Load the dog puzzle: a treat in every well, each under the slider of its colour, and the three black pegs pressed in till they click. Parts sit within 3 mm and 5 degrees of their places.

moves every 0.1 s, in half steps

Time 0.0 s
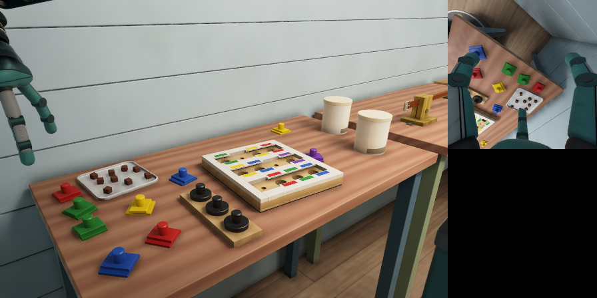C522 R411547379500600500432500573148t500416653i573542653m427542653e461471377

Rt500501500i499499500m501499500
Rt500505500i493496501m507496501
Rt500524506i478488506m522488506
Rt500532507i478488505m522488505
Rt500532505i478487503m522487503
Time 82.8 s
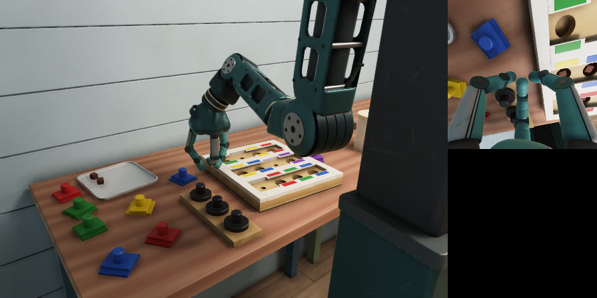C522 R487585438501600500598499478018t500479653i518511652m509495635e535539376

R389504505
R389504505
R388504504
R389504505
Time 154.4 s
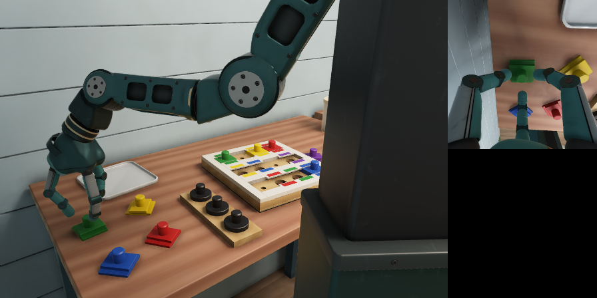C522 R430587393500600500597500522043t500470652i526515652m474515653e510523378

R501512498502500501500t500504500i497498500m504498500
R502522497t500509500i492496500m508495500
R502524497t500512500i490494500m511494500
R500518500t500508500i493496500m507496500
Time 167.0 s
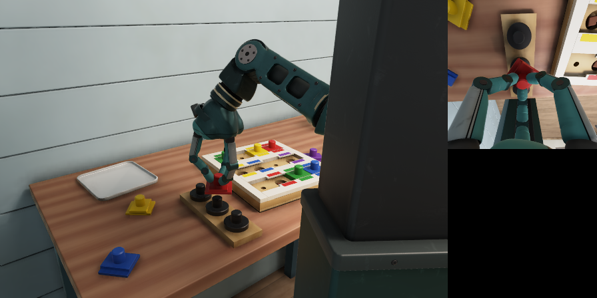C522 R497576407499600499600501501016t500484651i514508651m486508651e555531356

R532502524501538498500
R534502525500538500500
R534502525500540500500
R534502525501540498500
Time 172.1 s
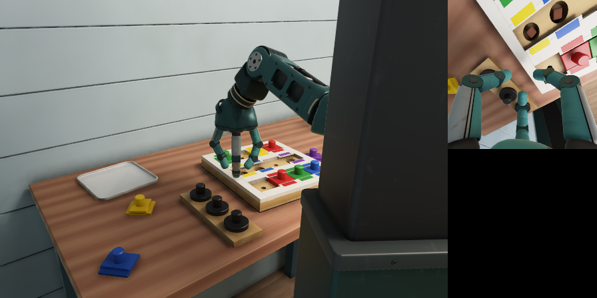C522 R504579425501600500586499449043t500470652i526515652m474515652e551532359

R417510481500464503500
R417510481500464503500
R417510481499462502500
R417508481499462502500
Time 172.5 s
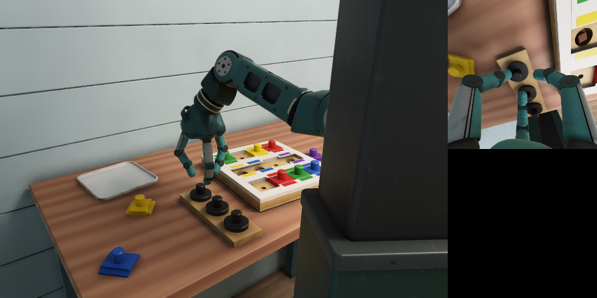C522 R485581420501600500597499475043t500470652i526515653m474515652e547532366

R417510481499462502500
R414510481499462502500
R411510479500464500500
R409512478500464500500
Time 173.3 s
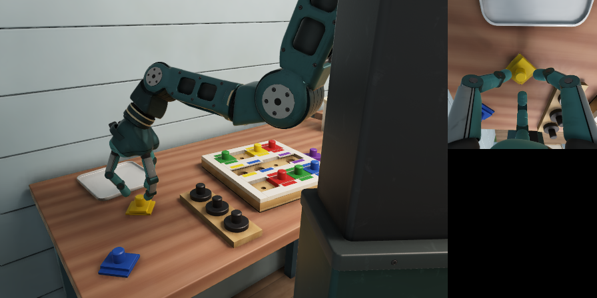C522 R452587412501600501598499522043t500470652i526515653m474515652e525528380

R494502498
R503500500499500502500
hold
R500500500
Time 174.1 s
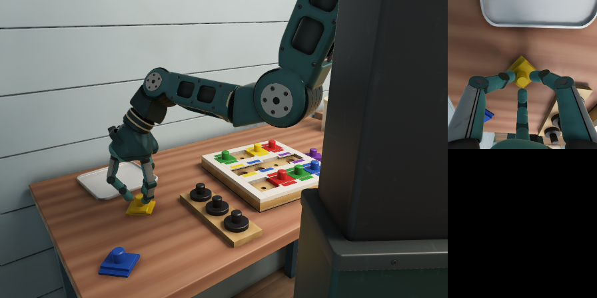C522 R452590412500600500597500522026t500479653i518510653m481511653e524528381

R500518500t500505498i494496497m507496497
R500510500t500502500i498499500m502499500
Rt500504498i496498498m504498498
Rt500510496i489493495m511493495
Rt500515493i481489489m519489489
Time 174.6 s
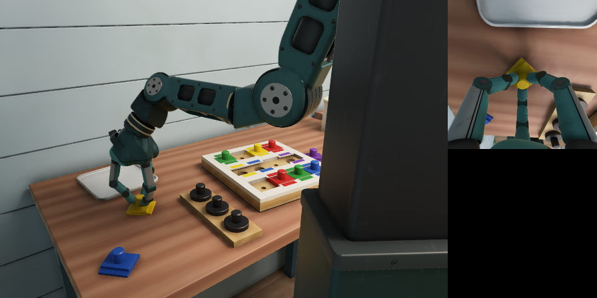C522 R452592412500600500598500522018t500484652i515509652m485509652e524528381

R500496500t500516492i480488488m520488488
R502478501500504500500
R505456504500508500500
R523436512500516500500
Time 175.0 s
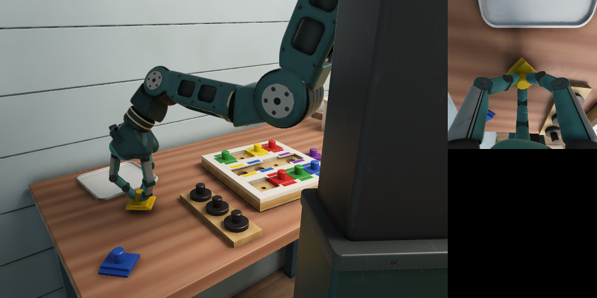C522 R452587413500600500598500519016t500485652i514508652m485508652e525528380

R545426523500524500500
R570444537500528500500
R587472547500530500500
R593494552500532497500
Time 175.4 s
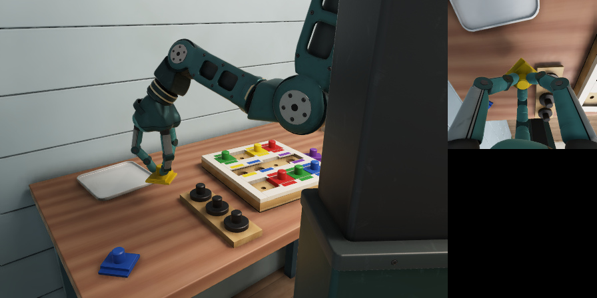C522 R466576420499600500600501500016t500485652i514508652m485508652e533530378

R593504552500532497500
R593508552500532500500
R593506552500534500500
R596506552501534498500
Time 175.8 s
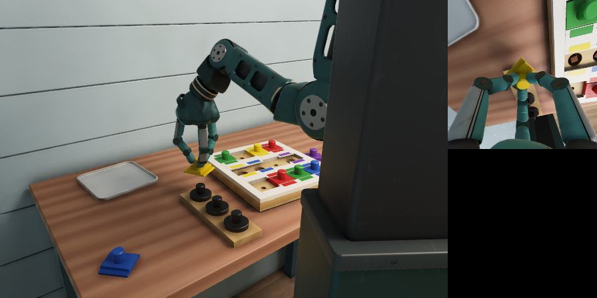C522 R486577432499600500597501475016t500485652i514508652m485508652e541531375

R596506552501534498500
R593506552501534498500
R593506552501532498500
R595508553501532498500
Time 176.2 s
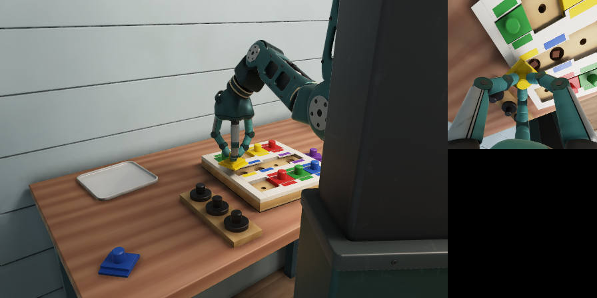C522 R507578443499600500587501451016t500485652i514508652m485508652e545532373

R595508553501532498500
R593506552501530498500
R589508548501526498500
R570510540500520497500
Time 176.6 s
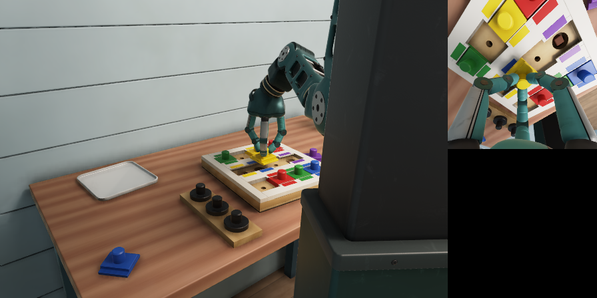C522 R527580454499600500574501433016t500485652i514508652m485508652e547531377

R547512527500512497500
R525508513501506498500
R508502503
hold
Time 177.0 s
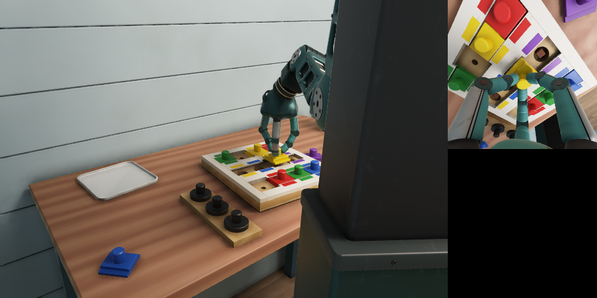C522 R534582458500600500570500428016t500485652i514508652m485508652e547531380

hold
hold
hold
R500504500500502500500
R500508500
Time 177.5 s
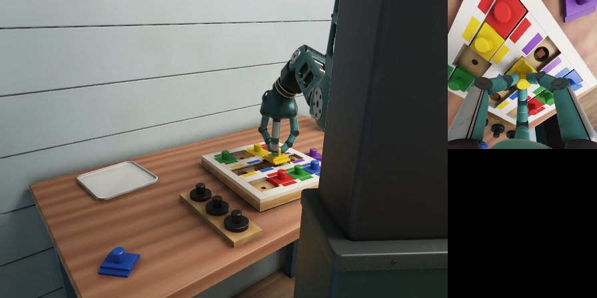C522 R534582458500600500570500428016t500485652i514508652m485508652e547531379

R498510499
R498510499
R500510500
R502510501
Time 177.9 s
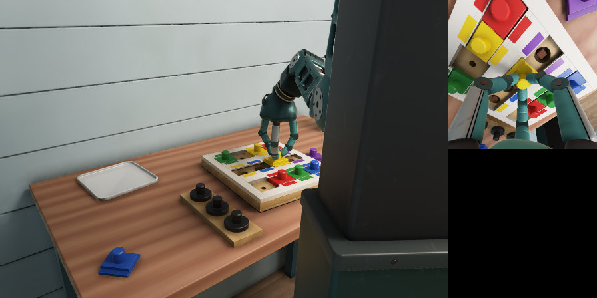C522 R534584458500600500569500428016t500485652i514508652m485508652e547531379

R502510501
R500508500
R500504500
R500502500
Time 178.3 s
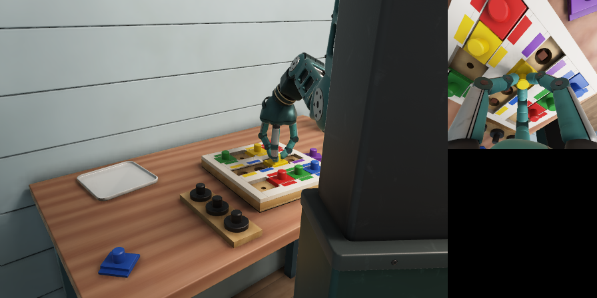C522 R534586458500600500569500428016t500485652i514508652m485508652e547531379

hold
hold
R488500493t500507497i490495495m510494495
R475500487t500501500i499500500m501500500
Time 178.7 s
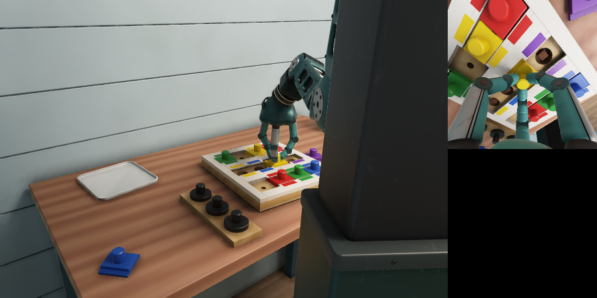C522 R533586458500600500569500428016t500484652i514508652m485509652e547531379

R462500477
R451502471t500501500
R445502467
R445502467
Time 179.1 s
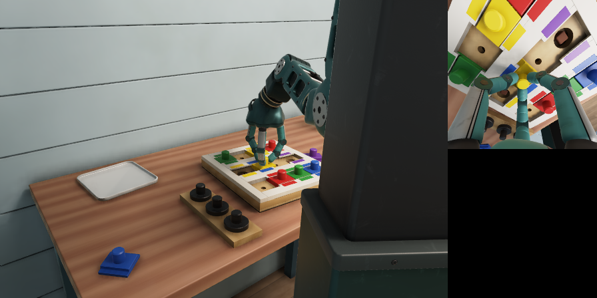C522 R523586452500600501569500428019t500483653i515509653m484509652e546532374

R445502467t500502499
R447502471
R458502476i497498499
R470502483t500503499m503498499
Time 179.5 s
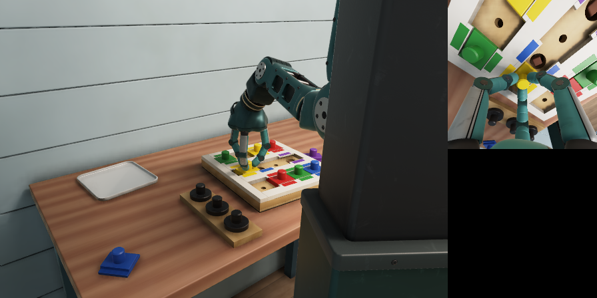C522 R513586446500600501569500428019t500484652i516509653m484509652e546532370

R484502491t500503498i496498498
hold
Ri495497498m504498498
hold
R500500500t500500499i498499498m501499498
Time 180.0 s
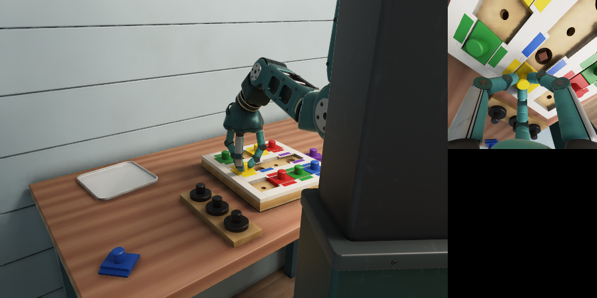C522 R511586444500600500569500428018t500484652i515509652m484509652e546532370

Rt500493499i505503498m495503498
R500496500t500486500i510506499m490506499
R500476500t500487501i512507500m488507500
R498458496500498500500t500493501i508504501m493504501
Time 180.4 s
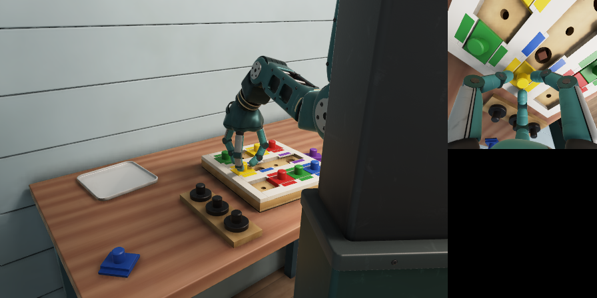C522 R511584444500600500569500428039t500472652i523513651m476514651e546532370

R484458481500484500500t500498501i503502501m497501501
R469468462500470500500m500500501
R463484450500462500500i500500501
R461496449500460500500
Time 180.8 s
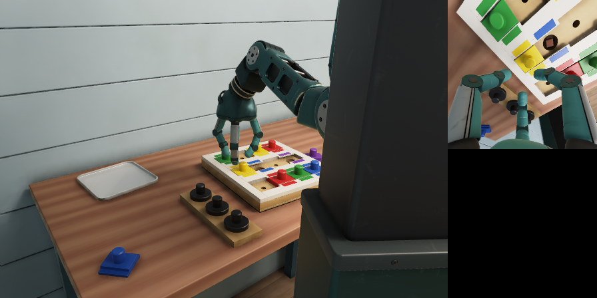C522 R505577437500600501582500442045t500470652i526515652m473515652e547532368

R463502450497462500500
R463504453497462500500
R465506454500462500500
R466506455500462500500
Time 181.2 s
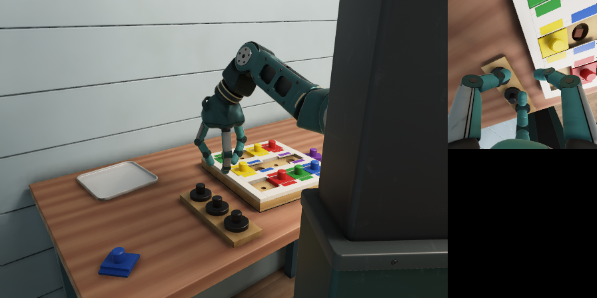C522 R497578426500600501595500468045t500470652i526515653m474515652e548532365

R468506456499462502500
R468506456499462502500
R468504456499462502500
R467504458499462502500
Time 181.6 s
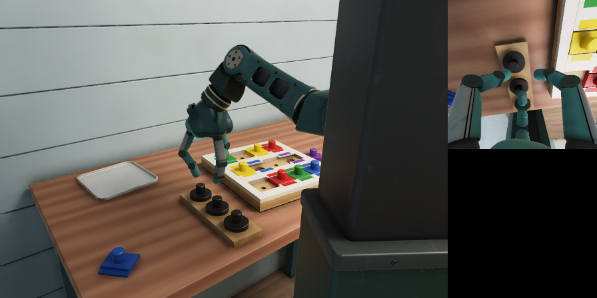C522 R490579417500600501600500497045t500470652i526515653m474515652e548532365

R468504459500462500500
R468506459500462500500
R468506459499462502500
R468504459497462500500
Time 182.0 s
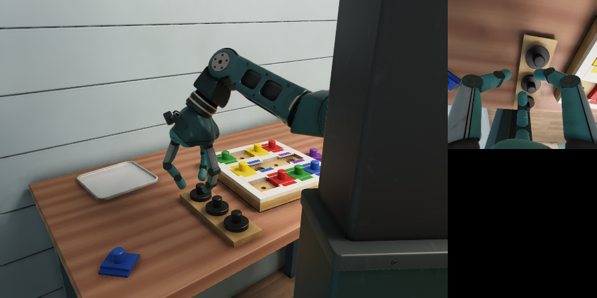C522 R483580408500600501597500526045t500470652i526515653m474515652e547532366

R468504459498462499500
R468504459500462500500
R468504459499462502500
R469506457499462502500
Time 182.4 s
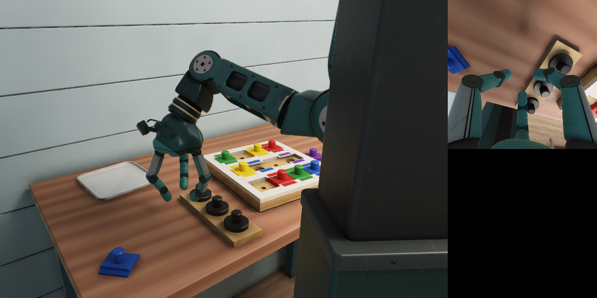C522 R476581399500600501585500552045t500470652i526515653m474515652e544532368

R469504457500462500500
R468504459498462499500
R468504456497462500500
R466504455499462502500
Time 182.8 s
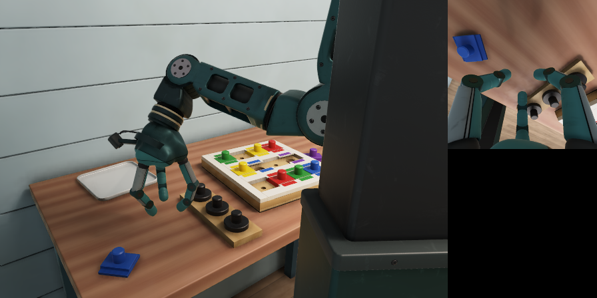C522 R470582389500600500566500575045t500470652i526515653m474515652e539532371

R466506455500462500500
R466506455500462500500
R463506453499462502500
R464506451497462500500
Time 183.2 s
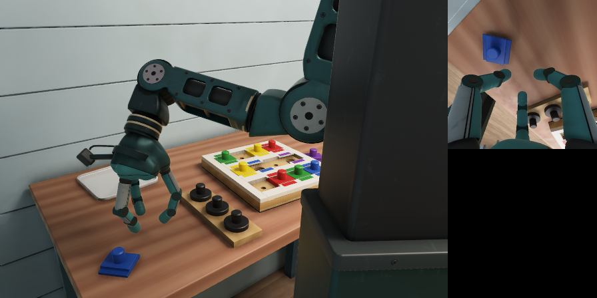C522 R462584379500600501542500591045t500470652i526515653m474515652e531530372

R463508450498462499500
R461510451500464500500
R468512459500472500500
R479512472499480502500
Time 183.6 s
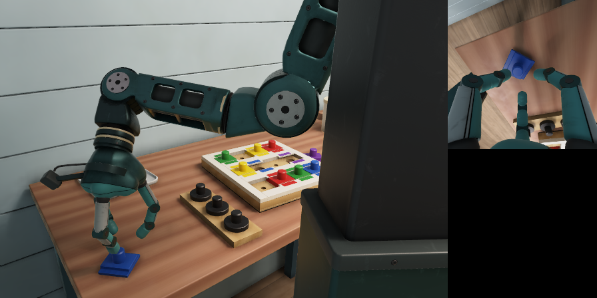C522 R454586368500600501518499598044t500470652i526515653m474515652e522528372

R489508484499488502500
hold
hold
hold
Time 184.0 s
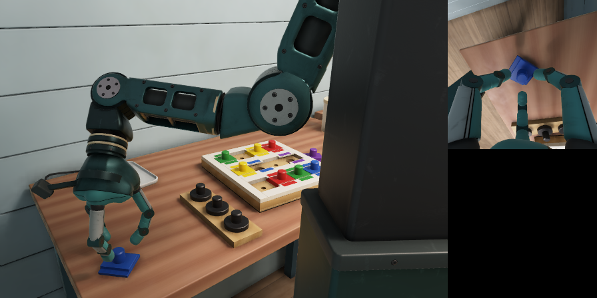C522 R453587366500600500512500599044t500470652i526515653m474515652e520527371

R502512501t500503500i498499500m502499500
R502522501t500508500i493496500m507496500
R502524501t500512500i490494500m510494500
R500518500t500511500i489494500m510494500
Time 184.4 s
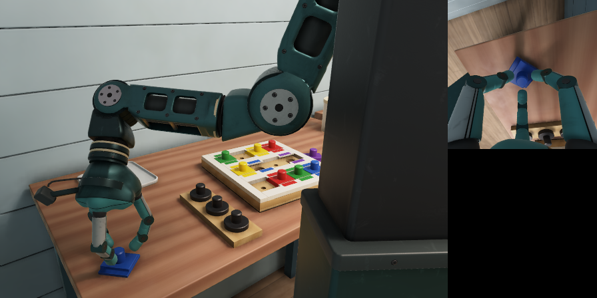C522 R453591367500600500512500599031t500477653i521512653m479512652e520527371

R500510500t500503499i496498499m503498499
Rt500508497i490494495m510494496
Rt500513494i484491491m516491492
Rt500512495i486492493m514492493
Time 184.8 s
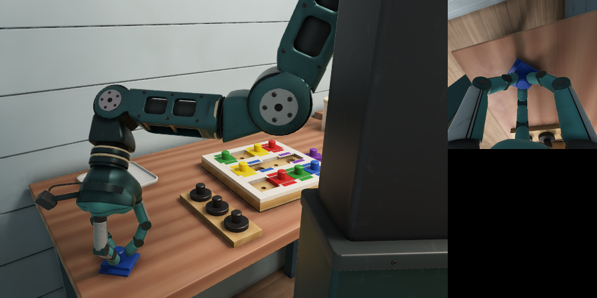C522 R453592367500600500512500599017t500483652i515508651m485508651e520527371

R500496500500502500500
R502480501500508500500i486492493
R505462506500514500500t500511495m513492493
R521448523500524500500i486492492m514492492
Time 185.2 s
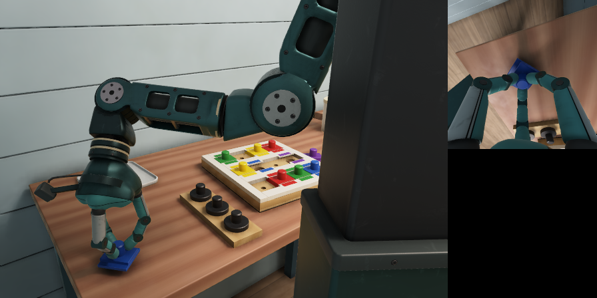C522 R453588367500600500518500598017t500484652i514508652m486508651e521528371

R537446537500532500500t500512495i485491492
R546458549500538500500t500513494i483490491m516491491
R549474554500538500500t500515493i482489489m518490489
R551486555501538498500
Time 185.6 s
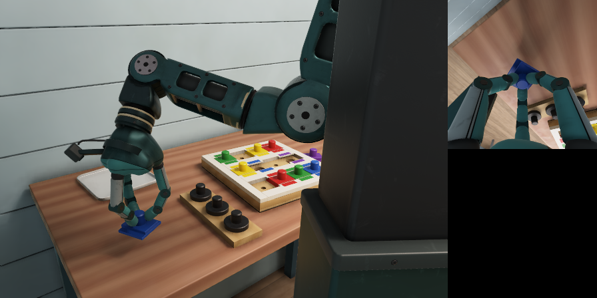C522 R462579377499600500543501590016t500484652i514508652m486508651e532530371

R549492554501538498500
R547494555500538500500
R545494553500538500500
R546496552501538498500
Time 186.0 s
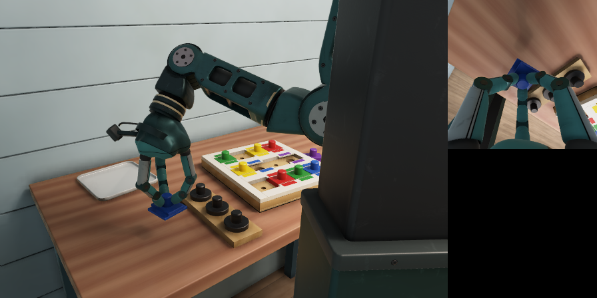C522 R473577389499600499567501574016t500484652i514508652m486508651e541532370

R547496550501538498500
R546496549501538498500
R543494549501538498500
R543494549501538498500
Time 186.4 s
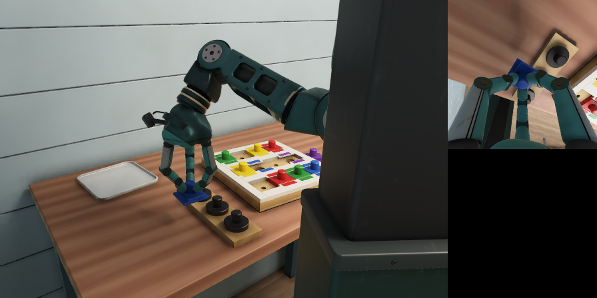C522 R483576400500600499586500552016t500484652i514508652m486508651e546532367

R543494549500538500500
R544496548500538500500
R544496548501538498500
R544496548501538498500
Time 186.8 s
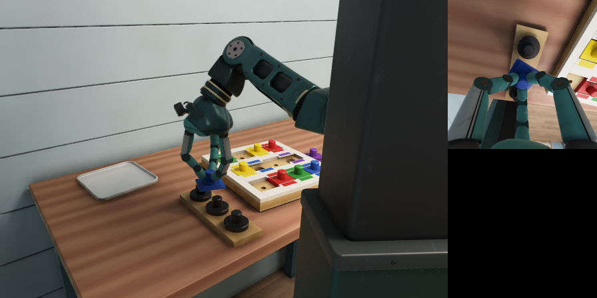C522 R492575411500600499597501525016t500484652i514508652m486508651e549532364

R544494548501538498500
R544494548501538498500
R543496549501538498500
R543496549503538500500
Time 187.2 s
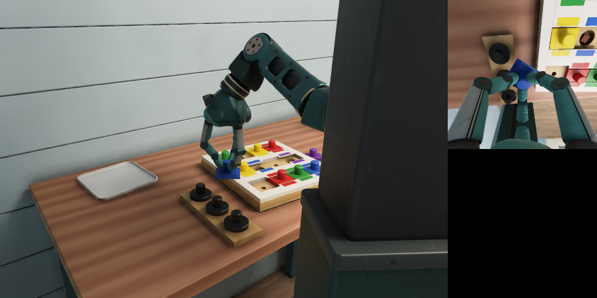C522 R502574421500600499600500496016t500484652i514508652m486508651e548532364

R543494549503538500500
R544494548500538500500
R546494552500538500500
R546494552501538498500
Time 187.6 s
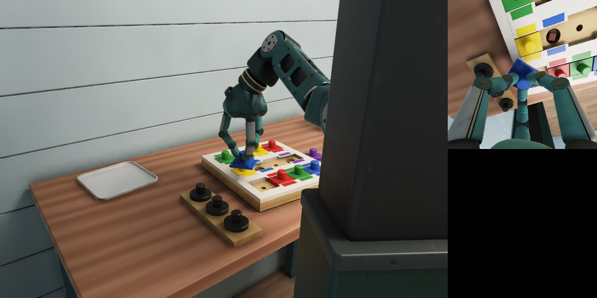C522 R512573432499600500595501468016t500484652i514508652m486508651e547532366

R546494552501538498500
R548496553501538498500
R548494556501538498500
R550498557500536500500
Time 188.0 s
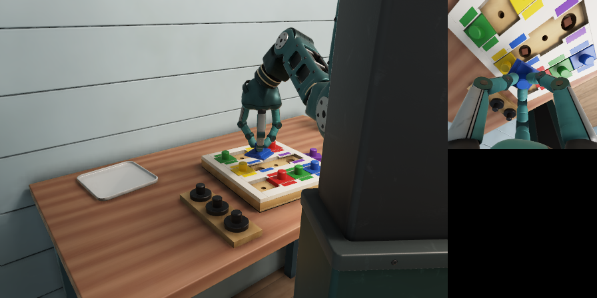C522 R522572444500600500581500442016t500484652i514508652m486508651e547532371

R552504558500538500500
R549522554501538498500
R544536548501536498500
R529544531501530498500
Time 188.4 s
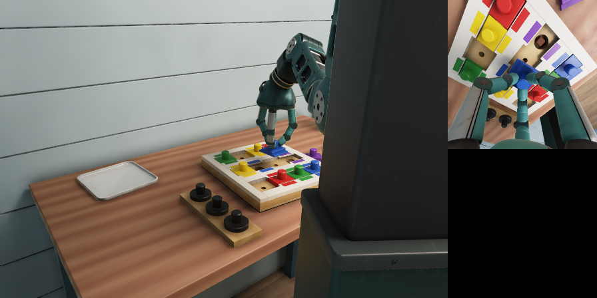C522 R532576456499600500562500422016t500484652i514508652m486508651e547531378

R512542514501520498500
R503526502501510498500
hold
hold
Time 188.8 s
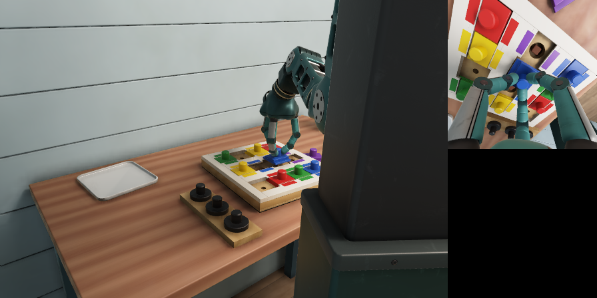C522 R534582458500600500554500416016t500484652i514508652m486508651e547531377

hold
R500500500
R499504502
R499508502
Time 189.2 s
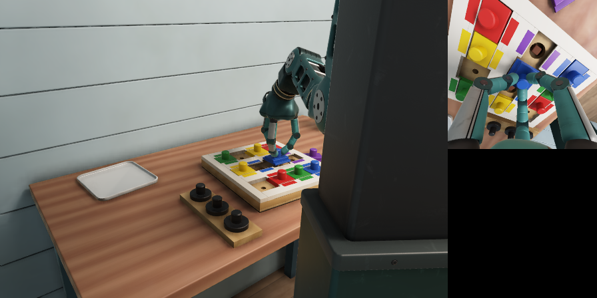C522 R534582458500600500554500416016t500484652i514508652m486508651e547531377

R499508502
R500508500
R500508500
R500510500
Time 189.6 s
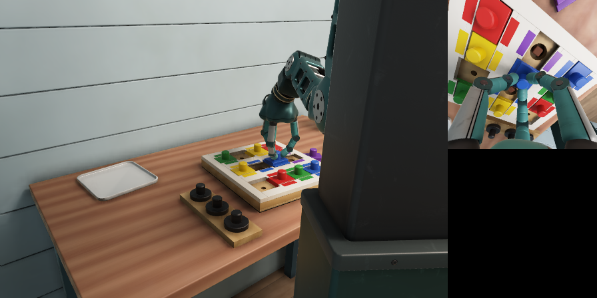C522 R534584458500600500554500416016t500484652i514508652m486508651e547531377

R500510500
R500508500
hold
R501502498
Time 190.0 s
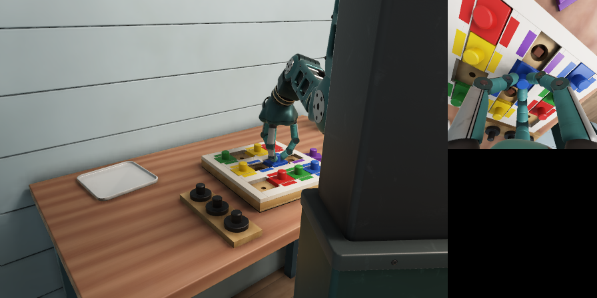C522 R534586458500600500554500416016t500484652i514508652m486508651e547531377

hold
R500500500499502502500
hold
R500500500500500500500
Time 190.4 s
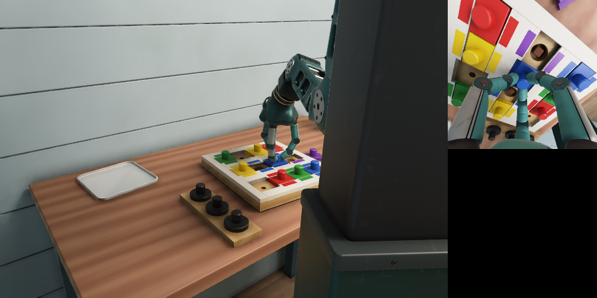C522 R534586458499600500553500415016t500484652i514508652m486508651e547531377

R498500499t500514493i484491491m516491491
R488500493t500512494i486492492m513493493
R475500487t500510495i488493494m511494494
R462500477t500509496i490494495m510495496
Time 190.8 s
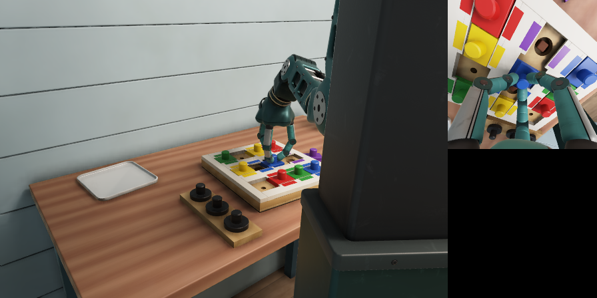C522 R530586456500600500554500416017t500484652i514508652m485508651e547531376

R453502473t500508496i491495495m509496496
R458502476m509496496
R469502482500500500500t500507497i492495496m508496496
R483502490m508496496
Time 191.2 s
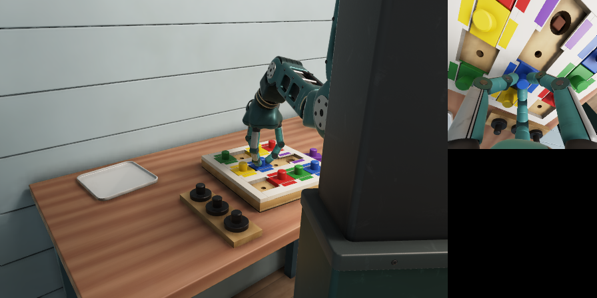C522 R522586451500600500554500416017t500484652i515508652m485508652e546532372

Ri491495496m509496496
Rt500508496m509496496
hold
Rt500506497i493496497m506497497
R500500500t500502499i498499499m502499499
R500496500t500499500i501500500m499500500
R500482500t500499500i501501500
